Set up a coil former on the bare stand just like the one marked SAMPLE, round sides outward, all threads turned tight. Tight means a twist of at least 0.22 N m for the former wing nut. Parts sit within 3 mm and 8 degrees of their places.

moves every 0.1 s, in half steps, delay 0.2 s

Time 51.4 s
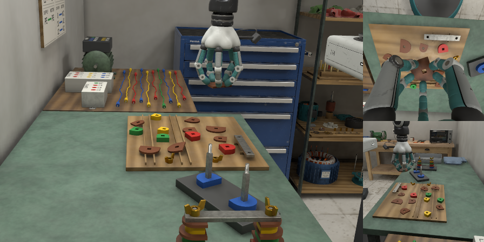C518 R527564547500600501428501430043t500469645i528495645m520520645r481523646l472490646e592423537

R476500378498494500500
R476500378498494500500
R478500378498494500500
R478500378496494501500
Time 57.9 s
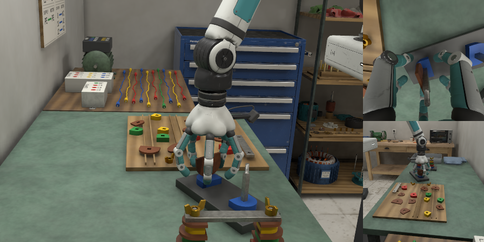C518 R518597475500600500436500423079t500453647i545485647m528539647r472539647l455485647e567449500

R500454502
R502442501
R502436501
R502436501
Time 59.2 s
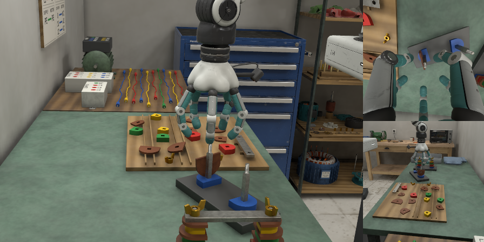C518 R518574475500600500436500423079t500453647i545485647m528539647r472539647l455485647e579435506

Rt500473503i541487498m516522503r484522503l459487498
Rt500467500i553483489m519525500r482525500l445482487
Rt500472497i543486486m518524497r483524497l452484481
Ri526492487l476492487
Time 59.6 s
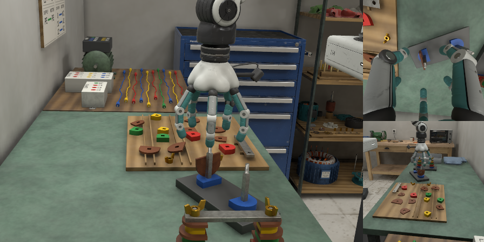C518 R518574475500600500436500423117t500433650i572476649m539554650r461554650l427476649e579435506

Rt500492498i515495489l490497493
Ri509497492l495499496
Rl496499497
R503498503500506500500t500509500i503499497m498497500r501498500l496499497
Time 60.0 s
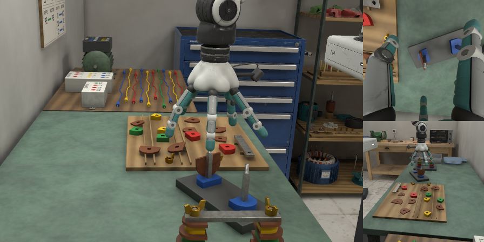C518 R518574475500600500436500423158t500410647i610464632m553573647r448572647l392465633e579435506

R503498503500514500500t500513500m496494499r504495499
R503498505500526500500t500512500m494492500r505492500
R505498505500542500500t500508499m494492499r506492499
R507498504500554500500t500506500m494492500r506492500
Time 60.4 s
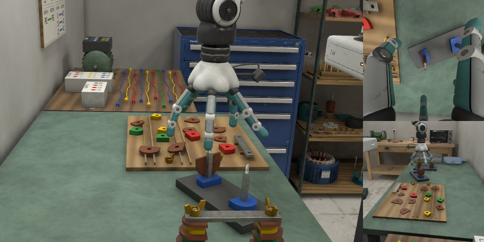C518 R518574475500600500431500428149t500420647i610464632m549568647r451568647l387464629e579435506

R507498504500560502500t500505500m494492500r506492500
R506498507500562502500t500504500m494492500r506491500
R506498507498564500500t500505500m494491500r506491500
R505498505498564500500t500506500m493491500r506491500
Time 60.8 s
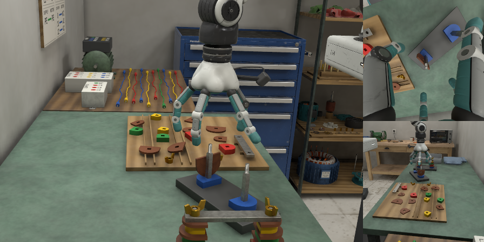C518 R519574476500600501407500463127t500428647i610464631m542558647r458558647l387464629e579435506

R505498505500564500500t500507500m493491500r507491500
R505498505500564500500t500508500m493491500r507491500
R505498505500564500500t500508500m493491500r507491500
R505498505500562500500t500508500m493491500r507491500
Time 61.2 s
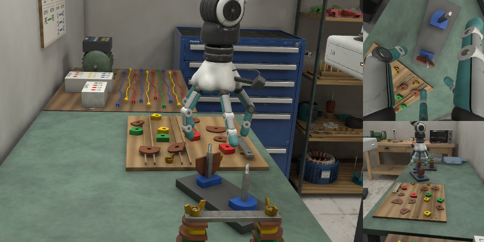C518 R520574477500600500401500511104t500436647i611464631m534547647r466547647l387464629e580434506

R507498504500562500500t500508500m493490500r507490500
R507498504500564500500t500508500m493490500r507490500
R506498507500562500500t500509500m493490500r507490500
R506498507500556500500t500510500m493490500r507491500
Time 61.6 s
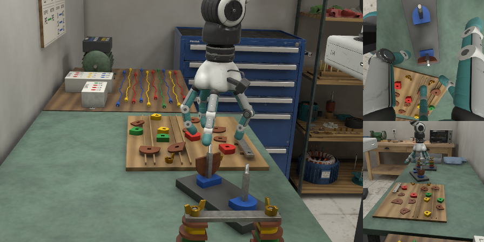C518 R521574477500600501417500556079t500446647i611464631m526536647r474536647l387464629e580434507

R507498504500550500500t500511500m493490500r507491500
R505498505500536500500t500511500m493490500r507490500
R503498503499520502500t500511500m493491500r507490500
R503498503499510502500t500511500m496495499r504495499
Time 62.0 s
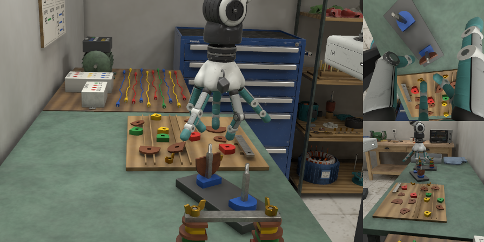C518 R522574478500600501446500584052t500459647i611464631m517524647r482525647l387464629e581434507

R503498503500504500500t500511500m496494499r504495499
R502498501t500511500r503496500
Rt500511500r502497500
Rt500507497i501500499m496494497r504493497l502500501
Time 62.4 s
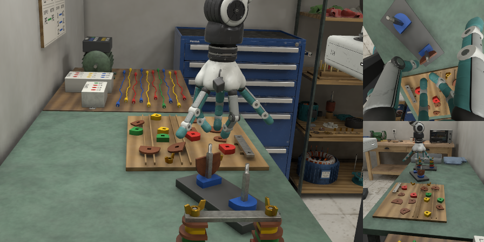C518 R522574478500600500453500588030t500473647i611464631m512517647r488517647l387464629e581433507

Rt500501500i502499498m500499500r500499500l500499500
Rt500501500r500499500l499500499
Rt500507497i501500499m497496497r503496497l502501502
Rt500500501i502499498m501502500r499501500l501500500
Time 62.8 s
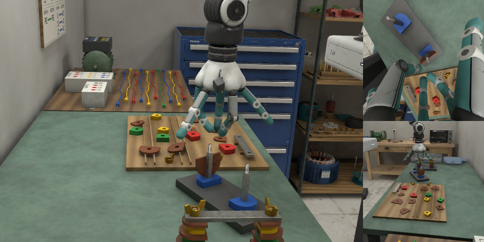C518 R522574478500600500453500588019t500480646i611464631m510513646r490513646l387463629e581433507

Rt500499501m501502501r499502501l498499498
hold
hold
Rl498500498
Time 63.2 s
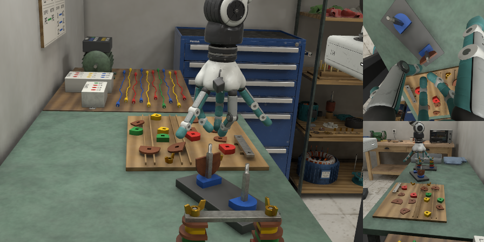C518 R522574478500600500452500588019t500482646i612463630m510514646r490513646l390464632e581433507

hold
Rl499500499
hold
Rl497499497
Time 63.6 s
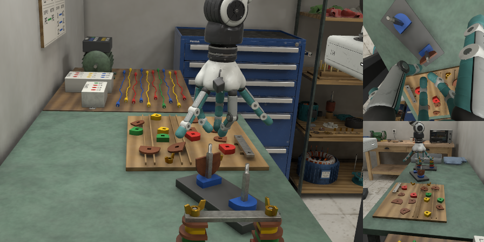C518 R522574478500600500452500588020t500482646i613463629m510514646r490514646l388464630e581433507

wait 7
R500510502
R501526504
R503536503
R502540501
R502538501
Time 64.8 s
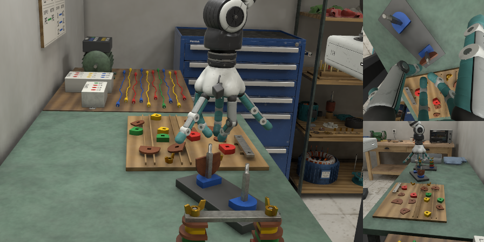C518 R522578478500600500452500588020t500482646i613463629m510514646r490514646l388464630e579435506

R500532502
R502524501
R503518503
R502514501
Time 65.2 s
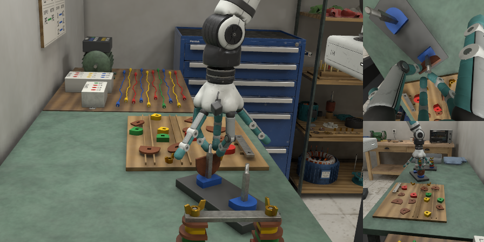C518 R522587478500600500452500588020t500482646i613463629m510514646r490514646l388464630e574439504

R502510501
R502504501
R500500502
Rt500501500m499499500r501499500l499499499
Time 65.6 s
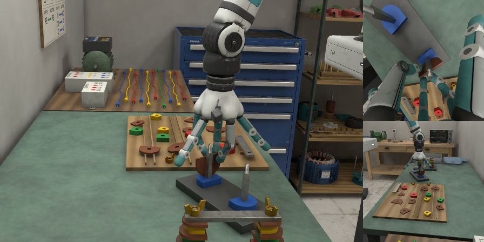C518 R522590478500600500452500588020t500482646i613463629m510514646r490514646l388464630e572442503

Rt500505500m497496500r503496500
hold
Rt500505500m497496500r503496500l499500499
Rt500505500m497496500r503496500
Rt500505500m497496500r503496500
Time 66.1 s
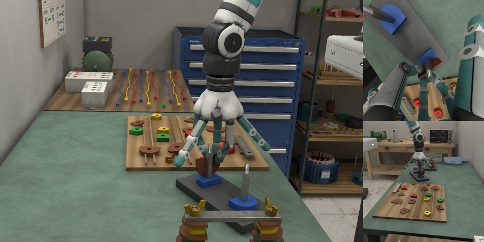C518 R522590478500600500452500588013t500485646i613463629m509512647r492512647l388463630e572442503

Rt500505500m497495500r504495500
Rt500500499m495494502r504495502
Rt500503498m497497497r503497497
Rt500507496i498501502m495495494r505494494l501500501
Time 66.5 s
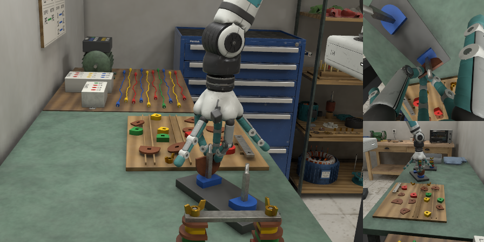C518 R522590478500600500452500588005t500490647i613463629m507508648r493508648l389464631e572442503

Rt500510494i494502506m494493491r506493491l505501504
Rt500509495i493503506m495494493r506493493l507502506
Ri492503506l507502505
R503494503t500507496i494502505m495493495l506502505
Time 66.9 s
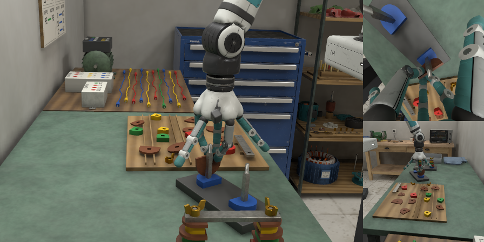C518 R522590478500600500452500588003t500491646i611464631m506508648r494508648l391464632e572442503

R501490504i497501502l506502504
R501484504m495493496l506502504
R501478504
R501472504l504502502
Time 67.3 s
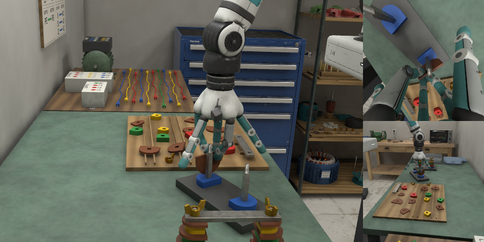C518 R522589478500600500452500588003t500492646i600468640m507508647r494508647l398467639e573441503

R501466504i503499498l504502502
R502462501
R502460501m495494496r506492494l505501502
R502464501
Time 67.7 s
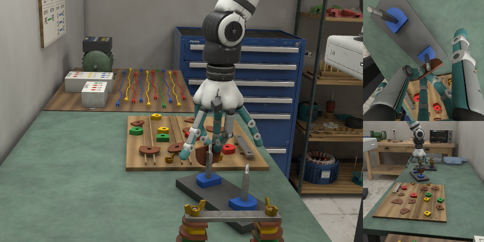C518 R522584479500600500452500588003t500492646i596469642m506508647r494508647l405469642e576438505

R500472502l504501502
R500484502
hold
hold
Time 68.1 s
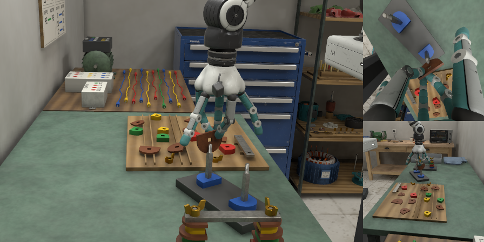C518 R522576479500600500452500588003t500492646i598468641m506508647r494508647l409470644e580434507

hold
R501494506
R497490507m496495496r507492494
R486490503502500501500
R472492496505500503500
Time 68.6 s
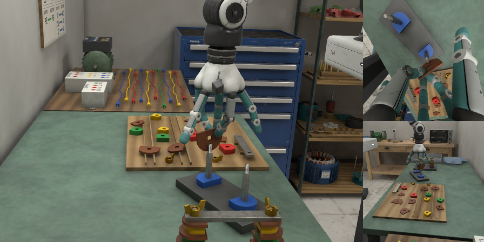C518 R522575479500600500452500588003t500492646i598468641m506508647r494508647l411471645e580434507

R456494488509500504500
R441494483512500507500
R434496482517500510500
R436498482519500510500t500508495m495495497
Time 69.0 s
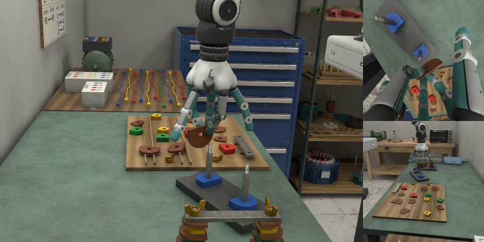C518 R515574478498600504453495588003t500492646i598468641m507509647r494508647l411471645e578436506

R441498483519500510500
R445498484517500512500
R447498486517500512500
R447500486519500510500
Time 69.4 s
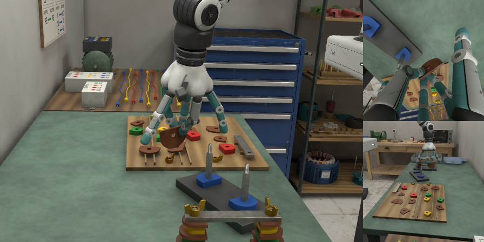C518 R501574474492598517453481586003t500492645i598468641m507509647r494508647l411471645e572443500

R449504485519500510500
R449510485517500512500
R452518487517498512500
R454524486519498510500
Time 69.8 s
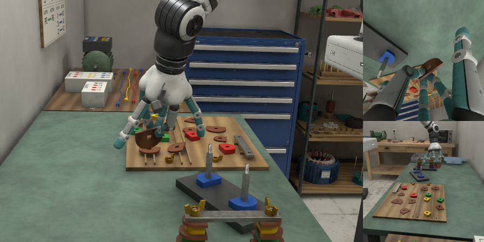C518 R489574471485594531456465583003t500492645i598468641m507509648r494508647l411471645e567453493

R456532488519500510500t501507496r507491493
R458540489517500512500
R465550490517498512500
R469556491517498510500
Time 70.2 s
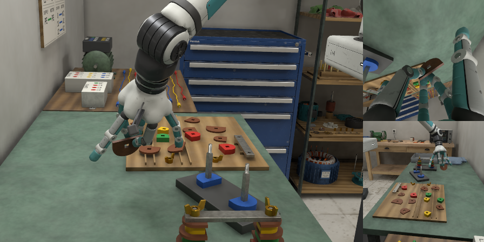C518 R477580468478587544459451577003t500492645i598468641m507509648r494508647l411471645e562467487

R478558495514500509500
R487554497512500507500
R496538499507498504500
R502522501503498503500
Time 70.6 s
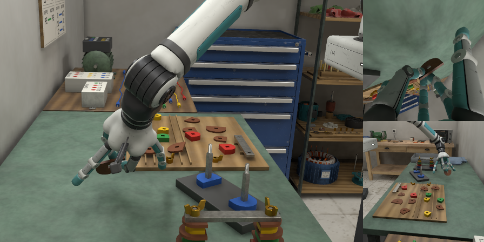C518 R470592466472579554462439570003t500492645i598468641m507509648r494508647l411471645e558486481

R502514501
R502518501
R500516502
R500510502t501508496r508490493
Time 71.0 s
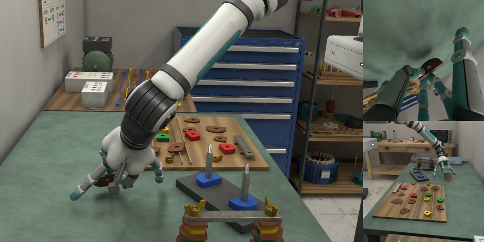C518 R469598465469576557464436567003t500492645i598468641m507509648r494508647l411471645e557493479

R503504503
R503502503t501506497i501500499m496496498r506493495
Rt500502499m499499499r502497498
Rt500499500i501500500m500500499r500500499
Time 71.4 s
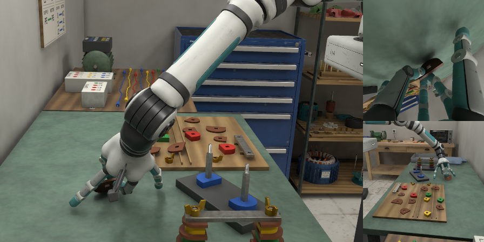C518 R469602465469577557464436567003t500492645i598468641m507509648r494509647l411471645e557496479

hold
Rt500499499m501500499r500500499
Rt500499499m501501500r499501500
Rt500497499i500499500m502502500r498502500
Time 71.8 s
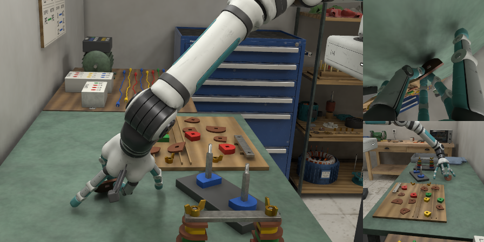C518 R469602465469577557463436567006t500491646i597469642m507510648r493510647l411471645e557496479

Rt500492500i505498497m503505500r496505500l492498496
Rt500493501i509497493l485495491
Rt500495502i506498495l482494488
R502498501t500498501i510497492m501501500r499501500
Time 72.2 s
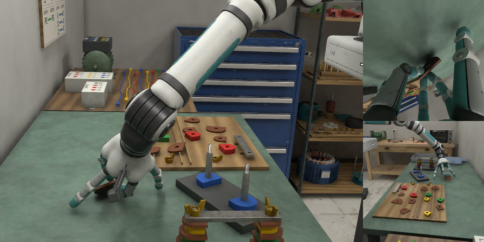C518 R469602465469577557463436567012t500487645i600467640m509512647r492512647l409470644e557496479

R505498497i509497492l491497493
R507500494t500499500l494498495
R508500490i506498494
R509500488i504499496
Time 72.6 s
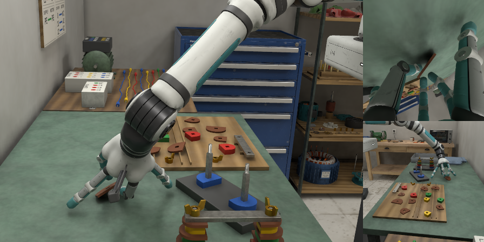C518 R469602465469577556463436567020t500482646i607465635m511515647r489515647l391464633e557496479

R511500485l499500499
R512498483
R512496483
R511492485t500501500
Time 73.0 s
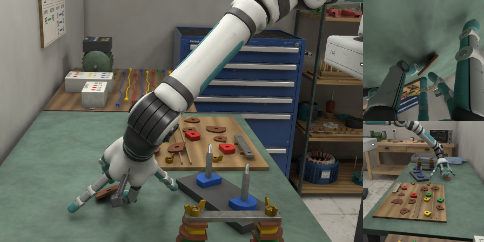C518 R471603462469577557464436567021t500481647i608465634m511515647r489515647l388463630e558497478

R509484488
R508476490
R505478497498500499500i504499497
R502484501493500497500
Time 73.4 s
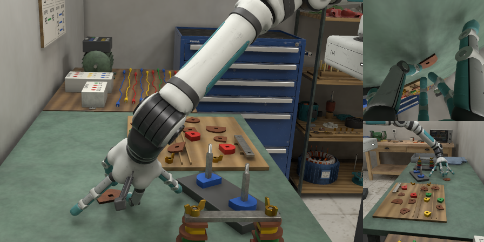C518 R473601458469576557463436567020t500482647i608465634m511515647r489515647l387464629e560497476

R501484504488500494500
R499478506486500491500i503499497
R497478507481502490500
R496478507479502488500
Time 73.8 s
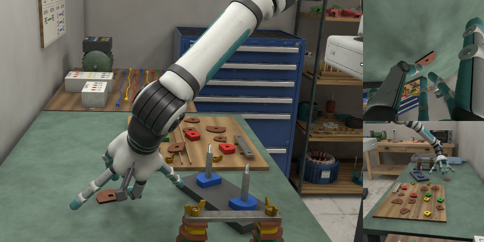C518 R473598457471580553462440570020t500482647i611464631m511515647r489515647l387464629e560492477

R496480509479500488500
R494482510479500488500
R494484510479500488500
R493486512479500490500
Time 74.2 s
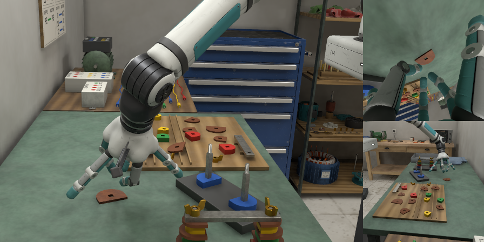C518 R472594458478589541458454578020t500482647i613464629m511515647r489515647l387464629e558484482

R493488512479500490500
R491488512479500488500
R489492515481500488500
R487494515481500488500
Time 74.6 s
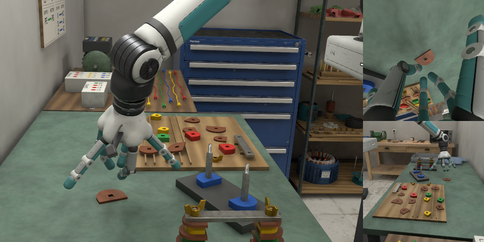C518 R471591459485595526455470584020t500482647i613464629m511515647r489515647l387464629e556479488

R487496515479500488500
R487496515479500490500
R487498515482500492500
R489498515486500493500
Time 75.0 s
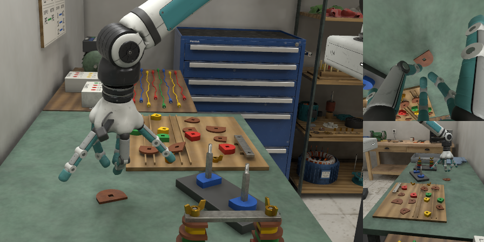C518 R468590462494599512453487587020t500482647i613464629m511515647r489515647l387464629e552479494

R494498510490500494500
R496496507
hold
hold
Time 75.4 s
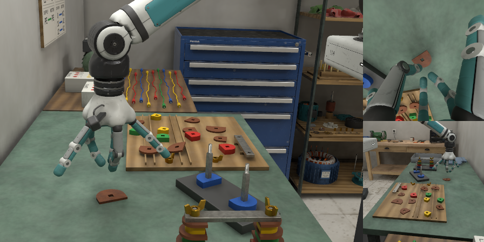C518 R465590464500600501452499588020t500482647i613464629m511515647r489515647l387464629e550481498

hold
Rt500496502i499500501m502503501r498503501l501500501
Rt500479506i492502506m512517505r488517506l507502506
Rt500456506i483505512m527537505r473537506l517505512
Rt500443500i477507515m536549500r464549500l523508515
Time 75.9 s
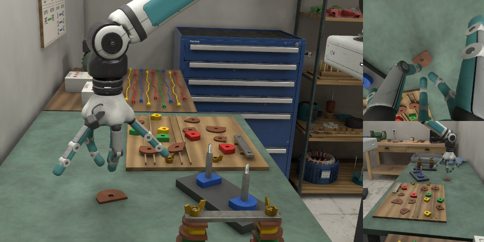C518 R465590464500600501452499588025t500479648i612464630m512516648r488516647l388464630e550481498

Rt500451494i480506511m530542494r469542494l520507511
Rt500471493
Rt500487496i494502503
hold
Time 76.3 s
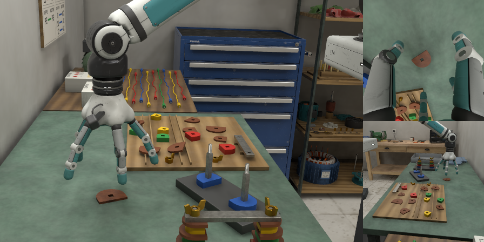C518 R465590464500600501452499588148t500418649i589471645m548566650r452566650l411471645e550481498

hold
Rm501501500
R502498501498496500500t500509500i497501500m498497500r502498500l505501501
R502498501498490500500t500512500i493502500m495493500r504495500l508502500
